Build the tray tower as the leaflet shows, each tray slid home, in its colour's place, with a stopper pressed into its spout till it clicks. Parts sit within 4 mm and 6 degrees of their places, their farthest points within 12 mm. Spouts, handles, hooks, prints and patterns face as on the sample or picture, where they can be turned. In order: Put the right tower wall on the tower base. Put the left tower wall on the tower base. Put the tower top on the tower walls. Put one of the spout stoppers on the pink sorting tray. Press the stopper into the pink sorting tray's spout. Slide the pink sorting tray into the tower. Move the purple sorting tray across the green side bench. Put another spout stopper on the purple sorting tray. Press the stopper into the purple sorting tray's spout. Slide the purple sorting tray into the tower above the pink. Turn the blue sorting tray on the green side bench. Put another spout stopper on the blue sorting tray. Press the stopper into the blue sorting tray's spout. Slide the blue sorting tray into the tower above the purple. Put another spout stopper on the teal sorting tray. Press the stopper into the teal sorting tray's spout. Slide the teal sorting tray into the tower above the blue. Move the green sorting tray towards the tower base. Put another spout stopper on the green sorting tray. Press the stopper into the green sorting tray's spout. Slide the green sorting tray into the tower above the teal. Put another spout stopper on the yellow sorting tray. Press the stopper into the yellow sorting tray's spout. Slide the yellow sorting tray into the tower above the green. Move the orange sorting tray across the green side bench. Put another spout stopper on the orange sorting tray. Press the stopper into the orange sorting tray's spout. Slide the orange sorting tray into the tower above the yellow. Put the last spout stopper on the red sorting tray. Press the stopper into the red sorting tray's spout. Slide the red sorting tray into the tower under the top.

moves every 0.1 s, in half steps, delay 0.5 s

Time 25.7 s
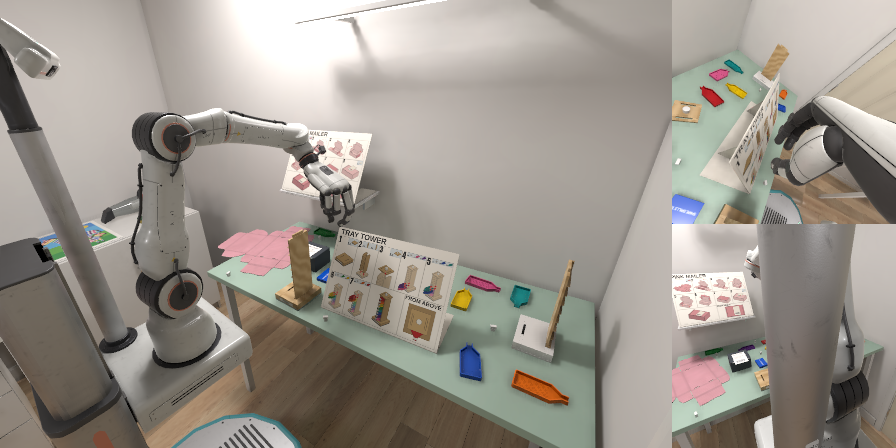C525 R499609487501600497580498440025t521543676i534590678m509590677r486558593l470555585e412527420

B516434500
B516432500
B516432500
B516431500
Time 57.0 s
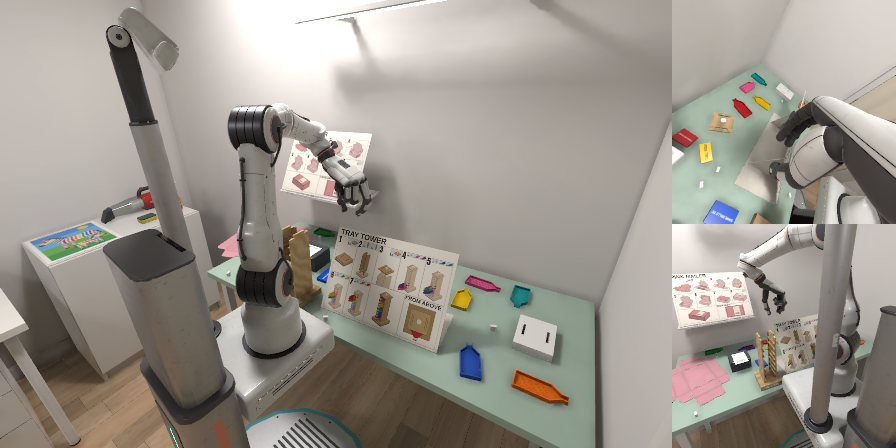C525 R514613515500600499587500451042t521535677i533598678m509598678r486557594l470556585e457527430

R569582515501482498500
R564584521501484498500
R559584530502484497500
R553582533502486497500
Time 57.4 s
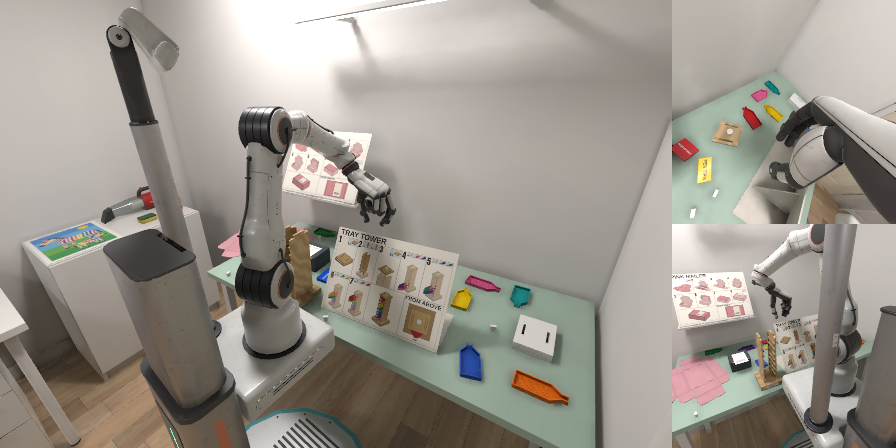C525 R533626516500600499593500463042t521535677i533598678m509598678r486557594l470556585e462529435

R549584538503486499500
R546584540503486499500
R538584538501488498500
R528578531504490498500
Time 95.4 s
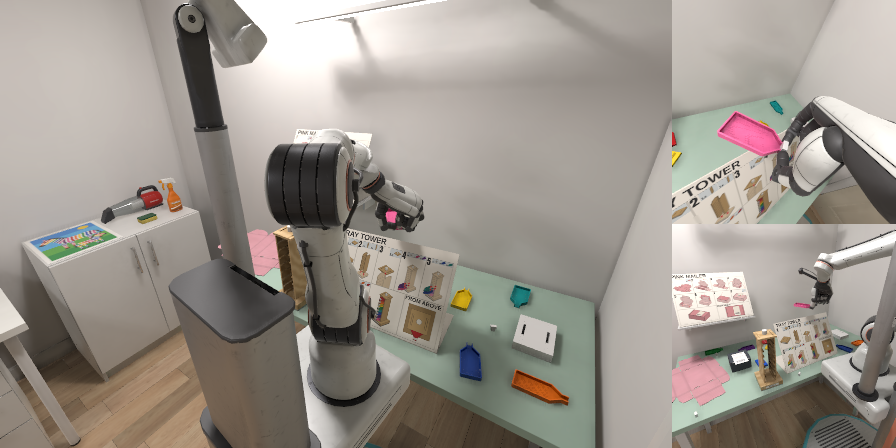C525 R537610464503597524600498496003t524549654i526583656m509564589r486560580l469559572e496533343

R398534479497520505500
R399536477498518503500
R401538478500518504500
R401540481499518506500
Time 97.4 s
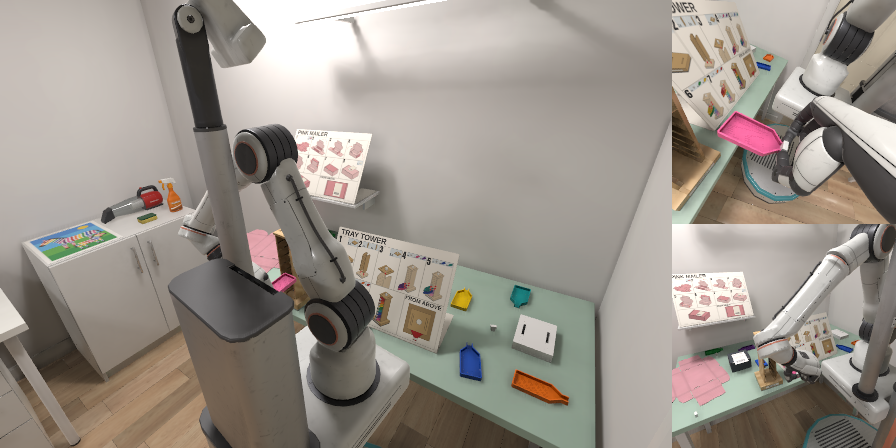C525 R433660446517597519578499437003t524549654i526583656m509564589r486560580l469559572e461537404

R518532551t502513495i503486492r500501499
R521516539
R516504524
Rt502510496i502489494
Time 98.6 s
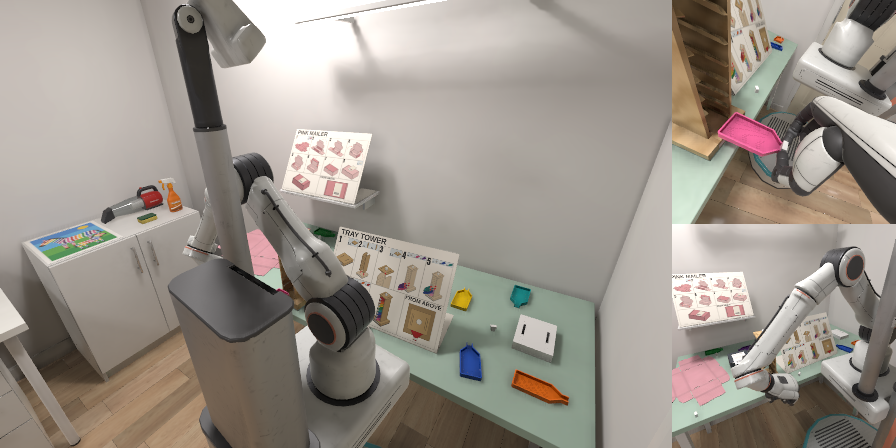C525 R425681461514597519578501438004t525548654i526583656m509564589r486561579l468560572e448551418

hold
R503498499
R504498500
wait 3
R510504506501502498500
R517508515
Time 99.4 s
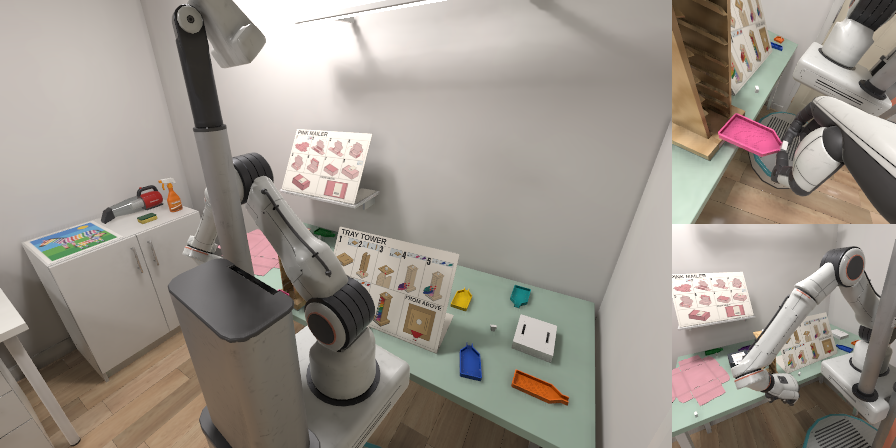C525 R426681461514597519578501438004t525548654i526583656m509564589r486561579l469559572e448551418

R517506518
R515500514
R513498513
R511500512
hold
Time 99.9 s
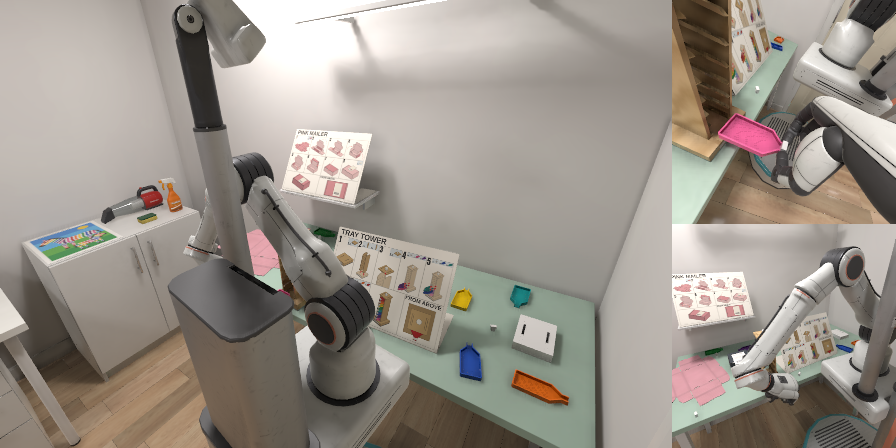C525 R427682462515597519578500437004t525548654i526583656m509564589r486561579l469559572e448551420

hold
hold
R513498513501502498500
R526498530
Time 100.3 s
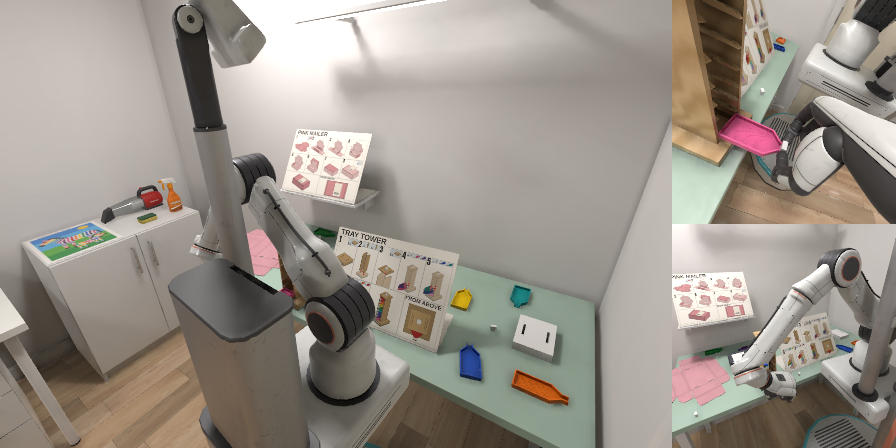C525 R430683466515597519578500437004t525548654i526583656m509564589r486561579l469559572e449552421

R536500541
R536502544
R533502537
R527500529t500505498
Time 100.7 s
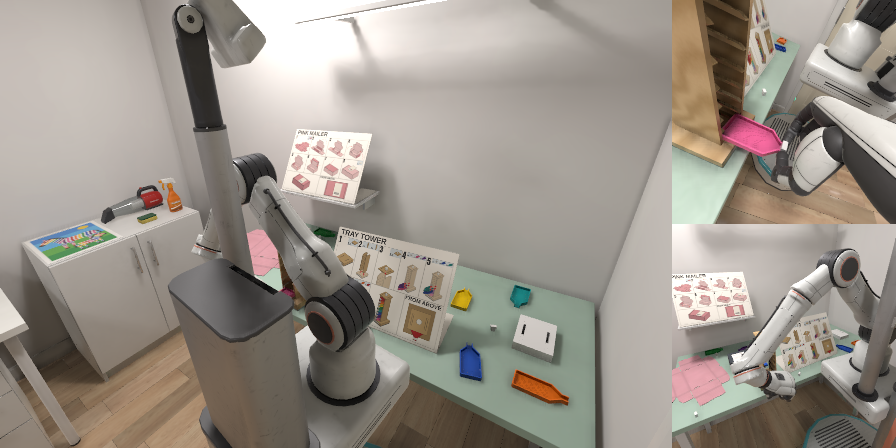C525 R430683466515597519578500437004t525548654i526583656m509564589r486561579l469559572e449552421

R521500523
R515502517t500504499i501495498
R509502508t500501499i500498499
R503500502t500499500i500501500
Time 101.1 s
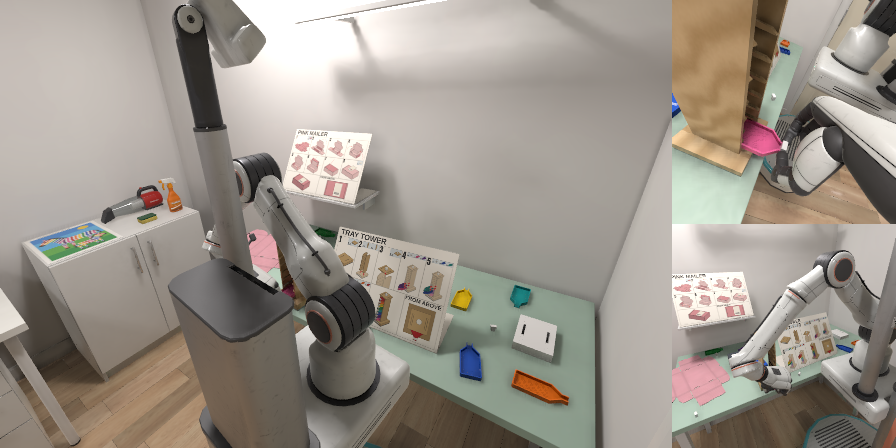C525 R438683476516597519577500436004t525548654i526583656m509564589r486561579l469559572e453553426

hold
Rt501498500i500502500
Rt501498500i500502500
Rt500495500i499506500m500499503r500499502l500499502
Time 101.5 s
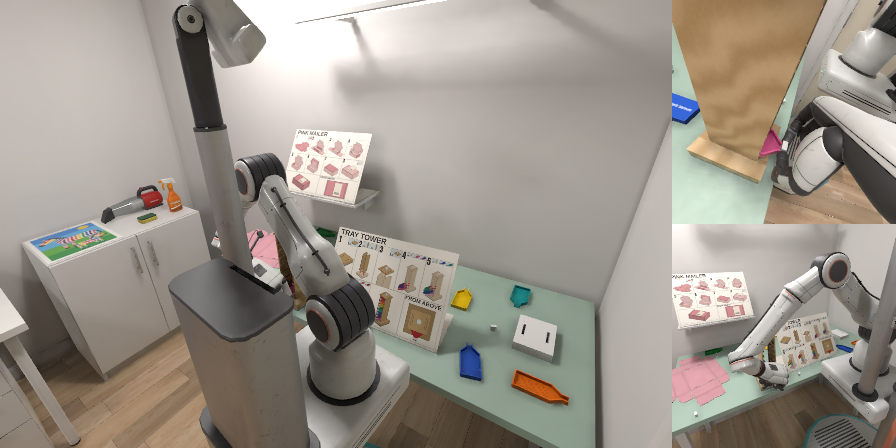C525 R442684480516597519577500436004t525548655i526583656m509564589r486561579l469559572e454553428

Rt499497500m500499508l501496504
Rm500499508r500499507l500499506
Rm499500509r500499505l501499504
R497498493m499499508r500498509l501499508
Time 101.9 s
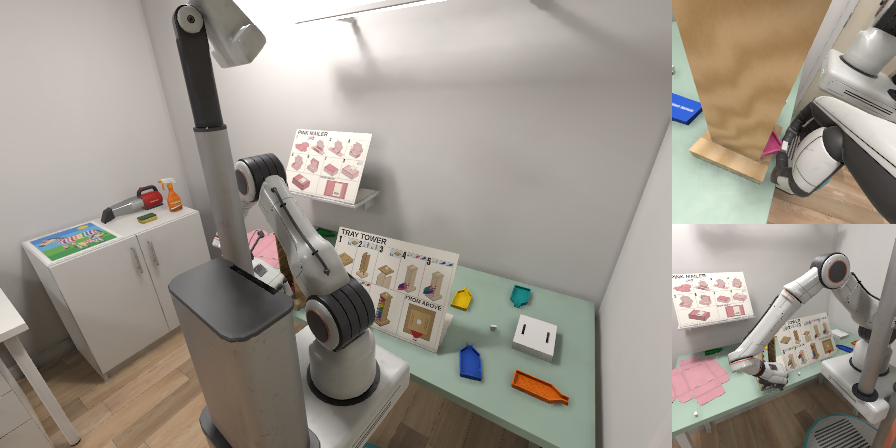C525 R442684480516597519577500436008t526546654i526585657m509564589r486561579l469559572e454553428

R489496484m500499506l501499506
R480494471m500500503r500499506l501500505
R472494461m500500502l501500502
R471488460496498502500
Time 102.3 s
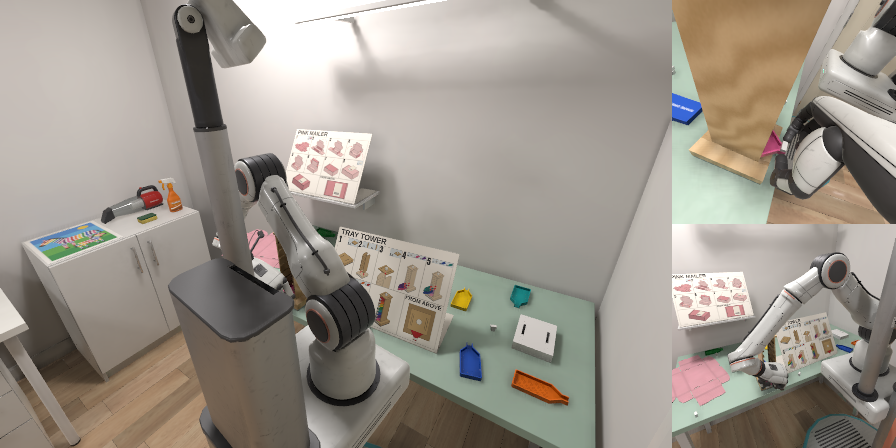C525 R442684480516597520577500436013t525543654i525591657m509563598r486559585l469557577e454553428

R475480468494494506500
R486476482493492507500
R499476497491492506500
R506482506
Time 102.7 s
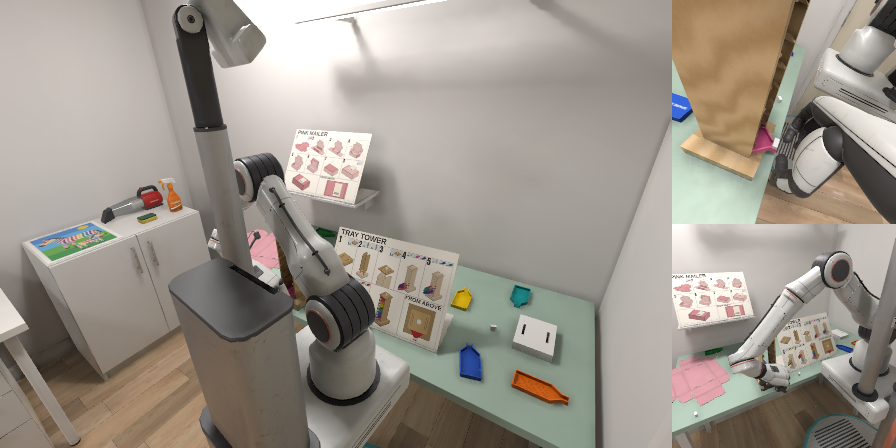C525 R437683475516597520577500436012t525543654i525591657m509562604r486557593l470556584e452552425

R506492506496498502500
hold
hold
hold
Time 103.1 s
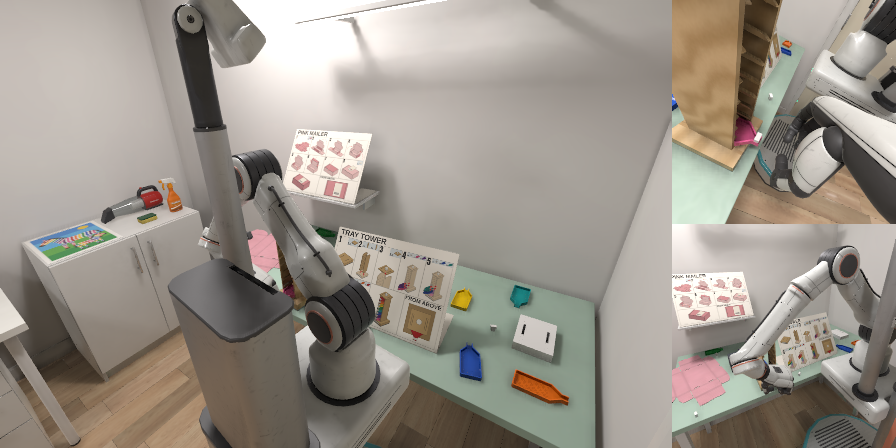C525 R433678470511598516581500441012t525543654i525591657m509562605r486557593l470555585e454549422

B500503500
B499511500
B497523500
B496535500
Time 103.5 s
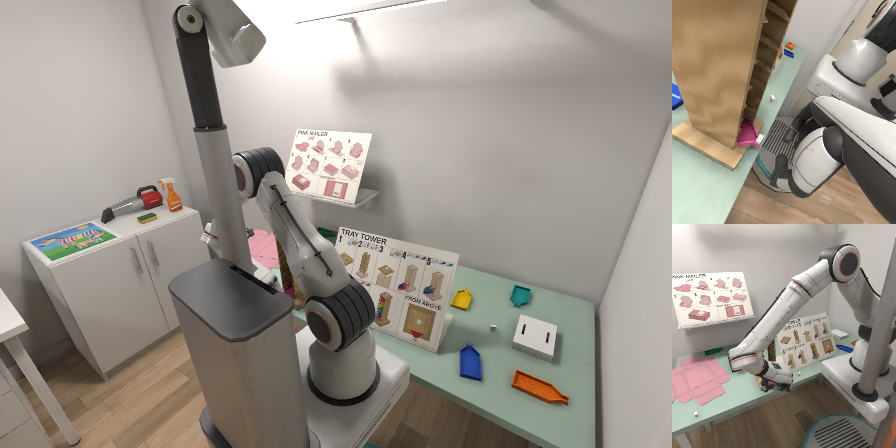C525 R434678471510599514581500441012t525543654i525591657m509562605r486557593l470555585e454549422

B495544500
B494552500
B493558500
B493563500
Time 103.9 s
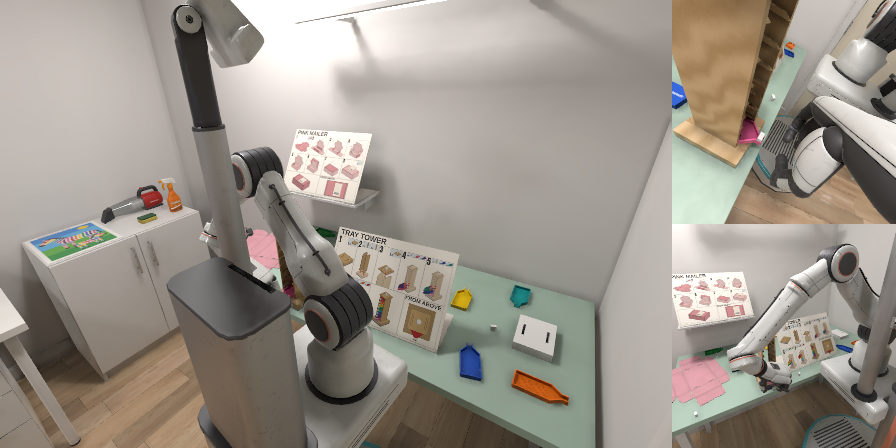C525 R430677474510599514581501442012t525543654i525591657m509562605r486557593l470555585e450549425

R501500498 B493563500
B493563500
B494559500
B494554500
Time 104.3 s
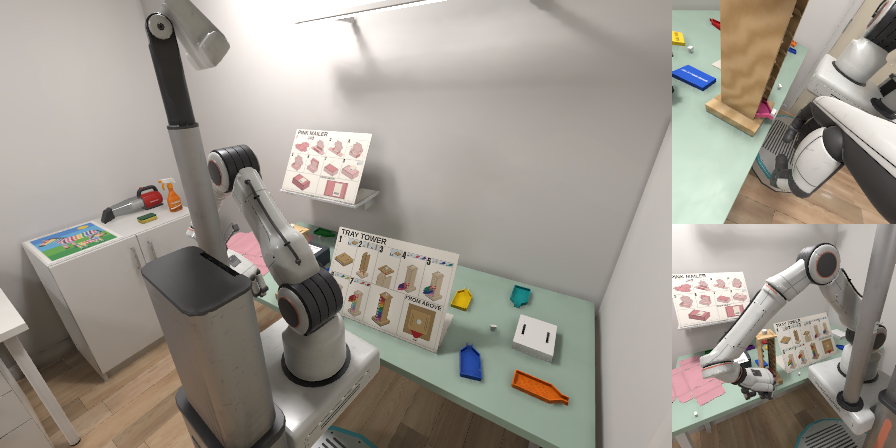C525 R411677487510599514581500442012t525543654i525591657m509562605r486557593l470555585e432549438

B495546500
B496537500
B497526500
B498514500
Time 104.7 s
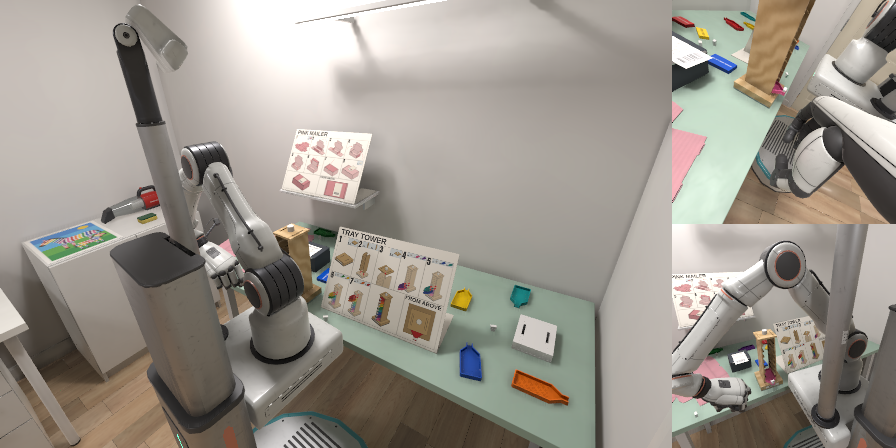C525 R388678503510598514581500441012t525543654i525591657m509562605r486557593l470555585e409549453

hold
hold
hold
hold
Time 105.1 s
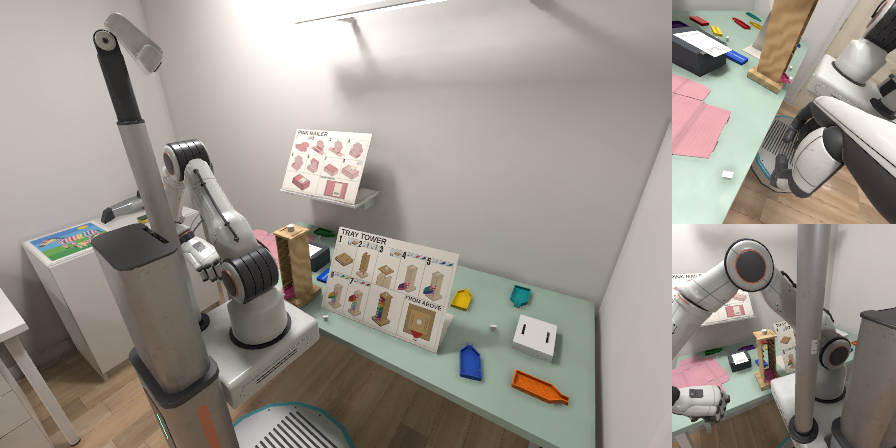C525 R374678512510598514581500441012t525543654i525591657m509562605r486557593l470555585e395549463

hold
hold
hold
R518500513496494502500
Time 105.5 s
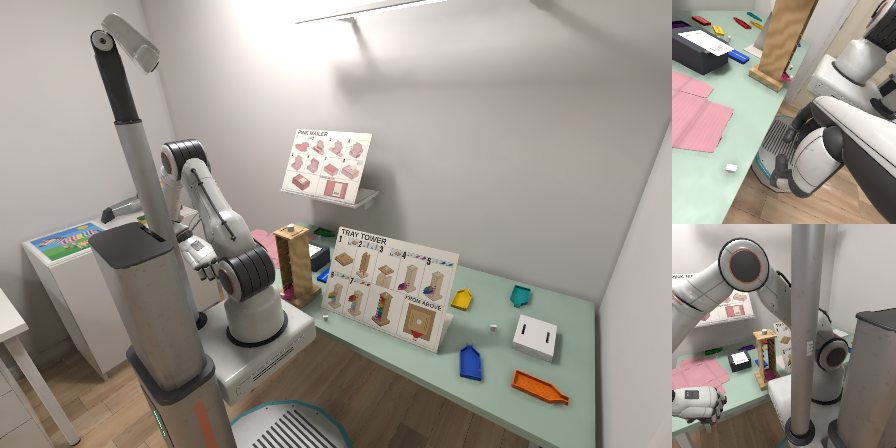C525 R374677512510598514581500441012t525543654i525591657m509562605r486557593l470555585e394549463

R535502531491488506500
R550502548485482509500
R561500561482476510500
R563500570482472510500
R563500572480470509500
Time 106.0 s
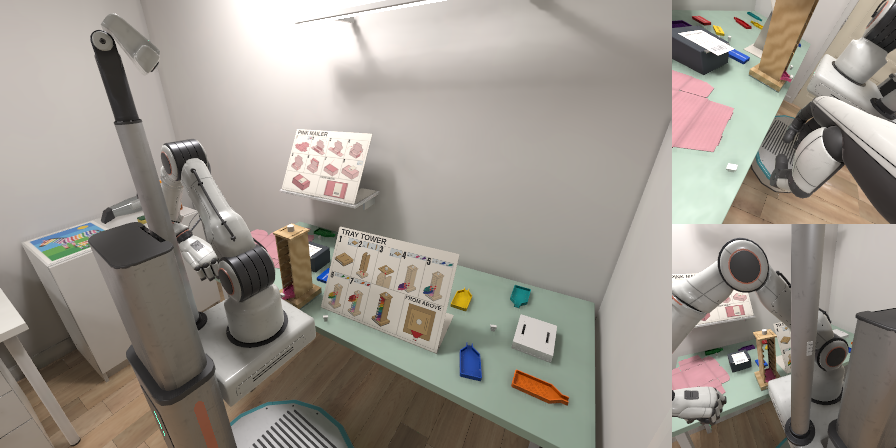C525 R374678513510599514581500442012t525543654i525591657m509562605r486557593l470555585e395549464

R563498572479470508500
R561498569480470506500
R558498569481470504500
R556498568482468503500
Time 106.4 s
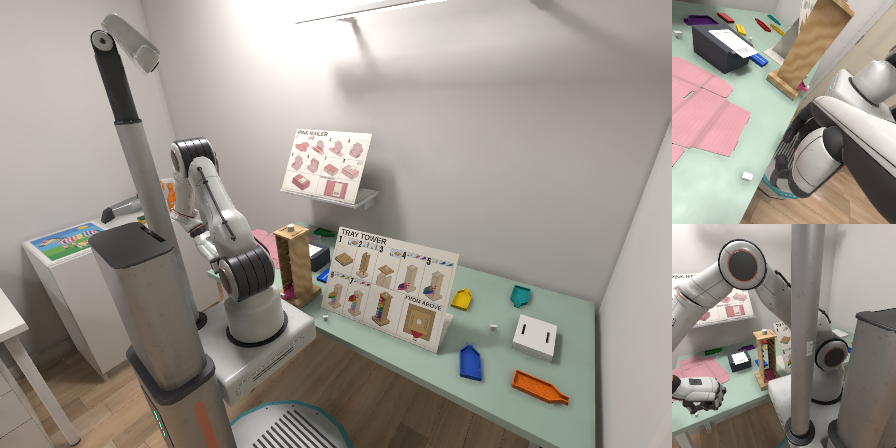C525 R385678524501600503589500455012t525543654i525591657m509562605r486557593l470555585e402549470

R556498565483468501500
R552498563483468501500
R552498563482468498500
R553498562482468498500
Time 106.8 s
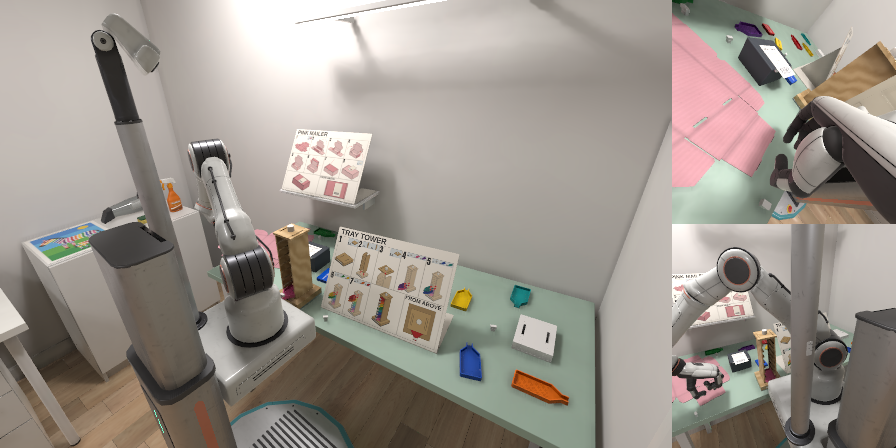C525 R396678537496599487597501474012t525543654i525591657m509562605r486557593l470555585e406552477

R553500559482468496500
R551500558483468494500
R551500558483466494500
R552500553484468495500
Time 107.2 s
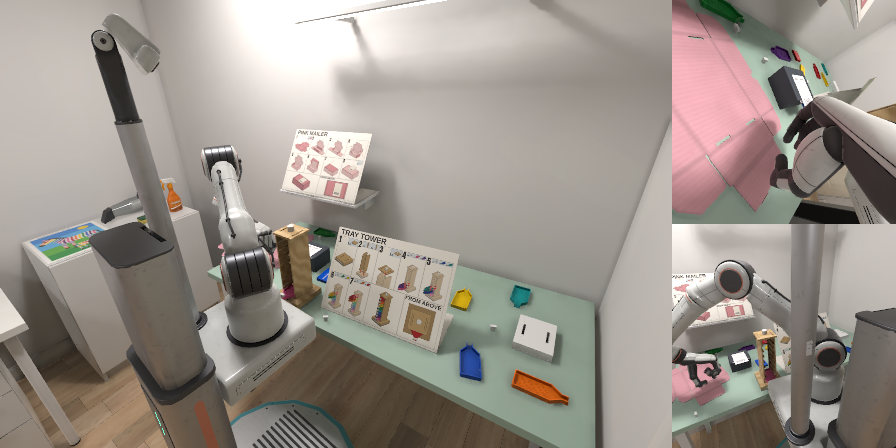C525 R410678553499595469600501501012t525543654i525591657m509562605r486557593l470555585e411560487

R554500553484468492500
R557500552485466490500
R557502552485466490500
R559502549484468488500
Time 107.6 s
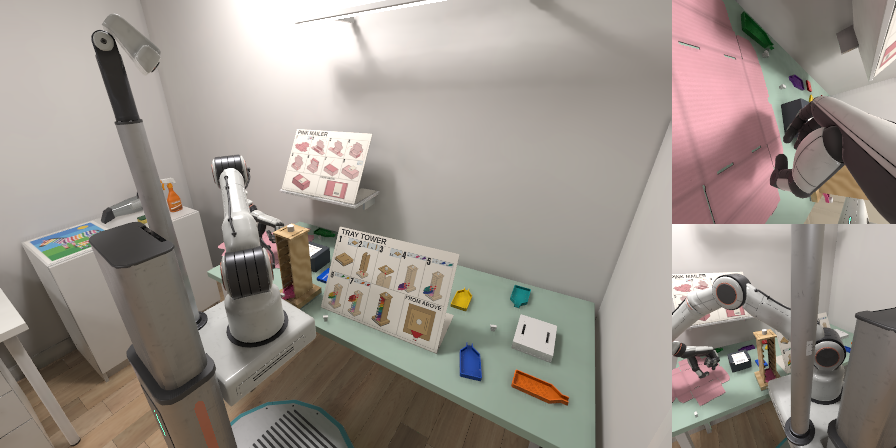C525 R423677566511589455597501526012t525543654i525591657m509562605r486557593l470555585e414570495

R565504547485468486500
R565506543486468484500
R571508537486468484500
R573510531486470484500
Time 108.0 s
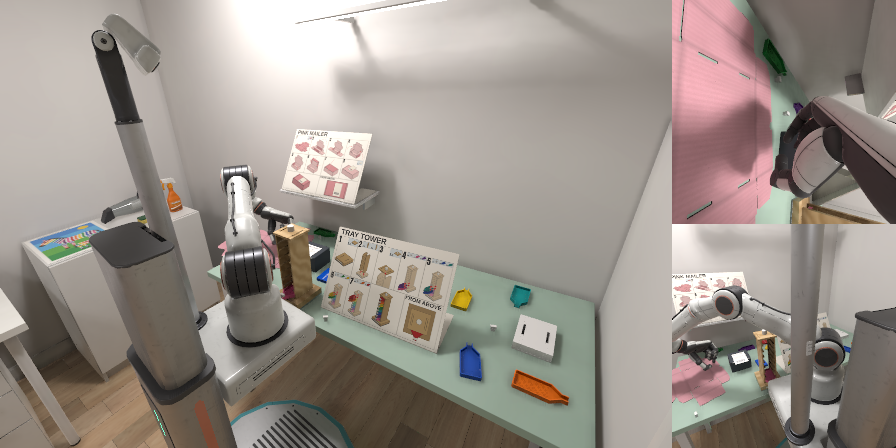C525 R436677577528581448587501549012t525543654i525591657m509562605r486557593l470555585e417579500

R577512524487470483500
R578512518490470482500
R584516505492476486500
R589518497496486491500
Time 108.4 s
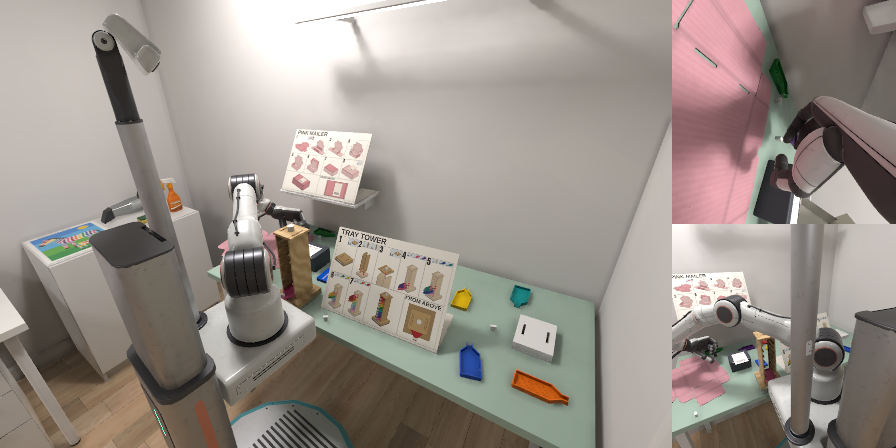C525 R452678588548570447574501568012t525543654i525591657m509562605r486557593l470555585e420587504

R591520486500492496500
R586520479
R564514476
R542510482
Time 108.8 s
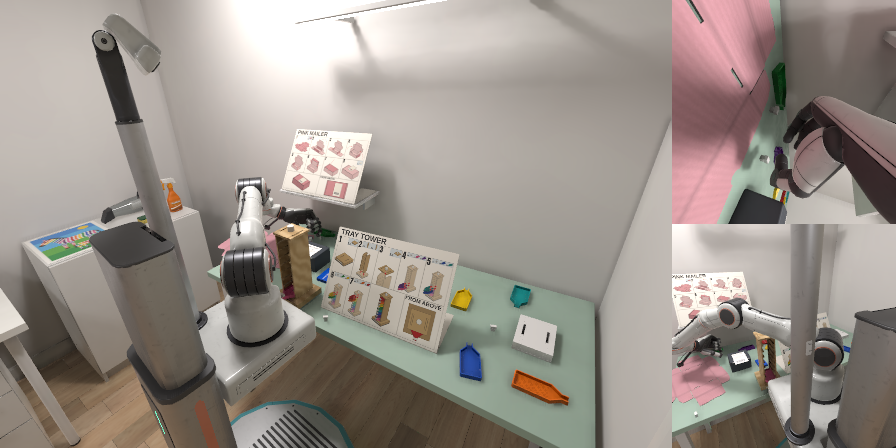C525 R468680593565558451560501580012t525543654i525591657m509562605r486557593l470555585e424589505

R519504488
R506500494
hold
hold
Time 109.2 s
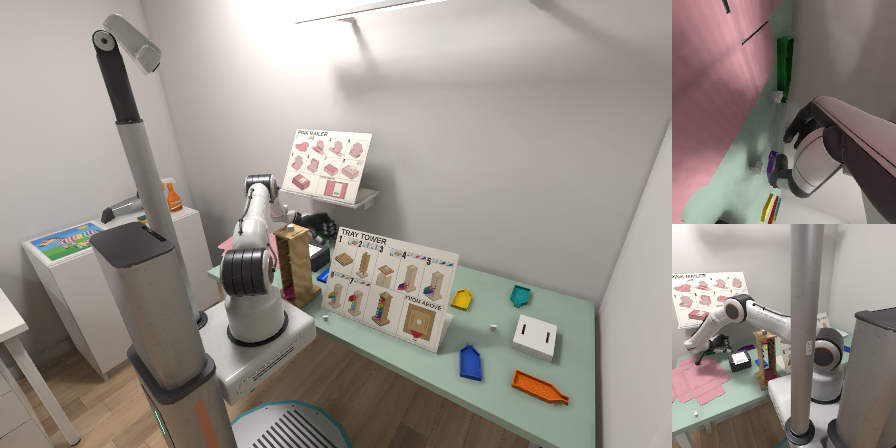C525 R490685590570554454554501584012t525543654i525591657m509562605r486557593l470555585e434585505

hold
hold
R498498496
R498496496
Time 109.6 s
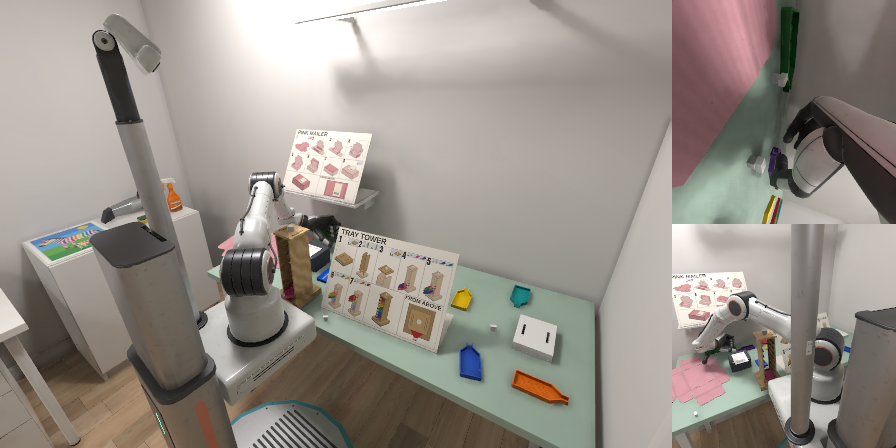C525 R494686589571555455554500584012t525543654i525591657m509562605r486557593l470555585e436584505

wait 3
R514498485
R526500476
R528504478
R521508485
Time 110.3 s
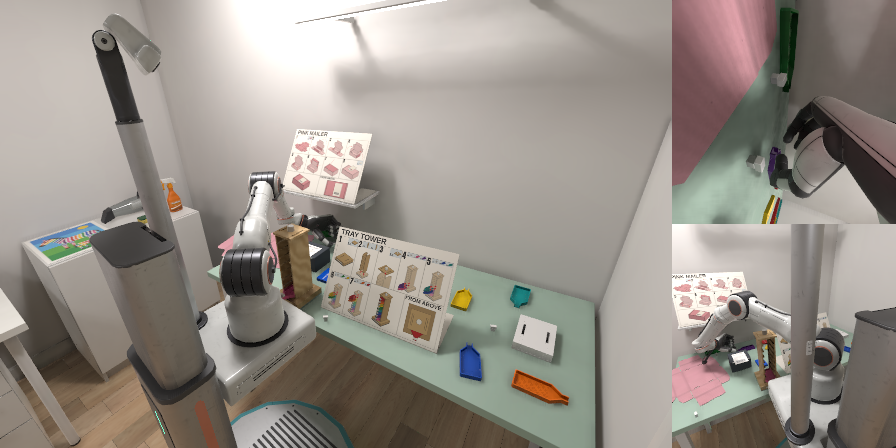C525 R494686588571555455554500584012t525543654i525591657m509562605r486557593l470555585e435584505

R511516490
R503518495t500503500i500497500
R501510498t500505500i501495500
R501502498i501495500
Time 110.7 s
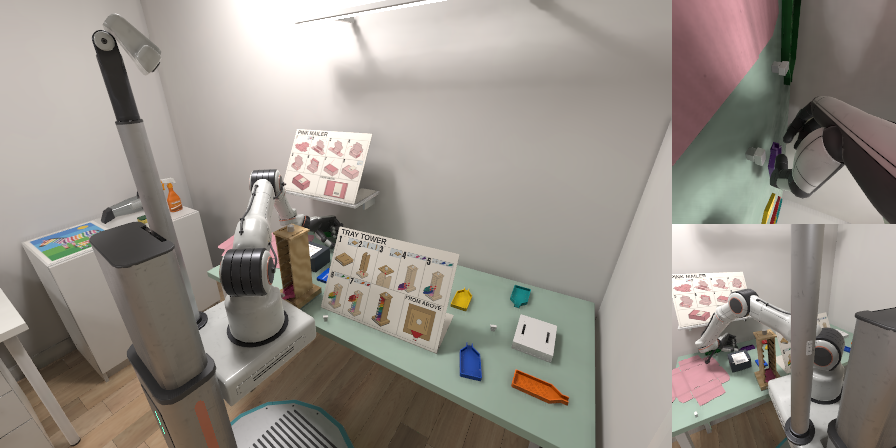C525 R498687585571555455554500584012t525543654i525591657m509562605r486557593l470555585e438581504

Rt500503500i501495500
Ri500495500
Rt500498500i500499499
Rt500503498i500495497m500500498r500500499l500500498
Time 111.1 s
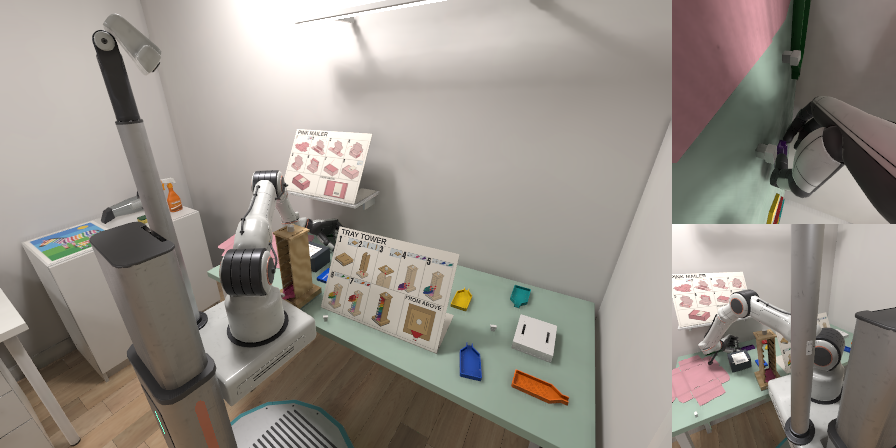C525 R500690584571554455554500584008t525545654i525589657m509562605r486557593l470555585e438583505

R498498499t501508496i501491495m500500495r500500496l501500496
R488490504t501507497i501493497r500500496
R475482513i501495498m500500495r500500496l501501496
R463476522m500500496r500500496l501501496
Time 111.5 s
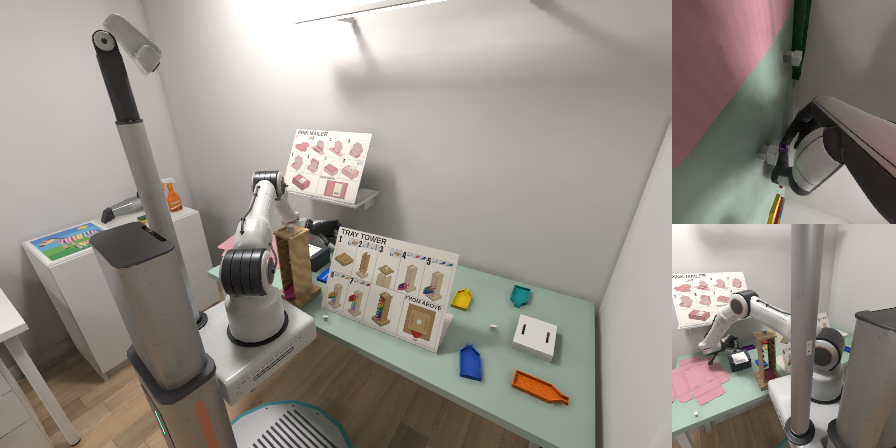C525 R500690584571555455554500584005t524547655i526585657m509562605r486557593l470555585e438583505

R451474529m500500496r500501496
R436472538t501507497i501493497m500500496r500501496l500501497
R423470544500498500500t501509497i502492496m500500496r499501496l500501497
R415468541501492498500t501510497i502490496m500500496r499501496l500501497
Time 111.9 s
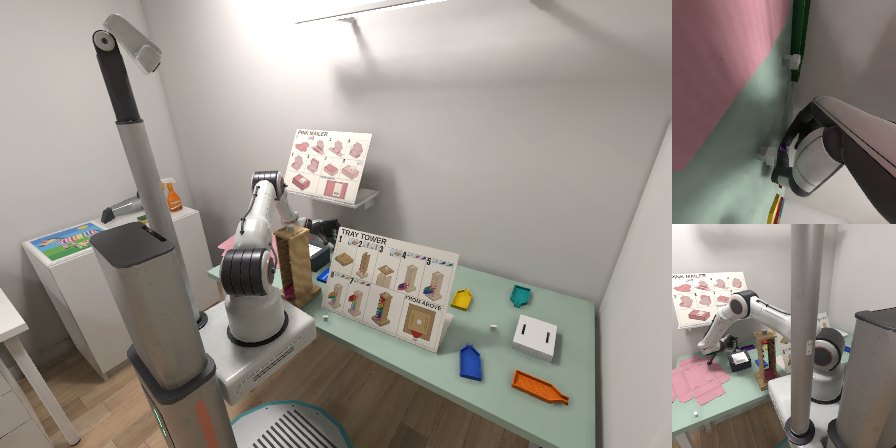C525 R497689586571555455554500584003t525548654i526583656m509562599r486557589l470556580e437583505

R412468532499484497500t501511496i502489495m500501496l500501497
R405468523498480499500t501512495i501488494r500502498l500501498
R402468514498478499500t502513494i502487493m500502498r500502498
R403468501499476497500t501512495i502489494l500501499
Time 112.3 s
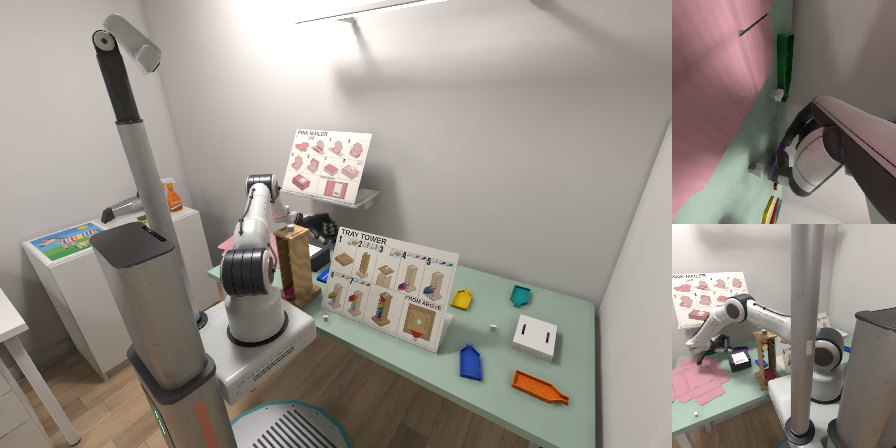C525 R483683594571555455553500585002t525548653i526583656m509562594r486558584l470558576e430588506

R403470489499474497500t501511496i502490495m500501499r499502498
R402468476499470497500t501509497i501491496
R405466467499470497500t501507497i501493497
R411468454499468497500t501506498i501494497
